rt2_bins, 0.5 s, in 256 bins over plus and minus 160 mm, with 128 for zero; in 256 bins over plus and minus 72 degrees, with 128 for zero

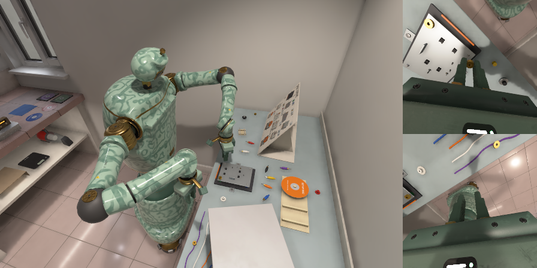R 388 -309 134, -1 0 -100, -31 -95 0, 21. L 455 4 73, 0 0 -100, -49 87 0, 15. Base. Camera 617 -753 857, -27 73 -63, 95 31 -5

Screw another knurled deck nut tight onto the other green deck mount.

0 128 128 128 128 128 128 207 128 127 127 129 127 129 235 128 128 128
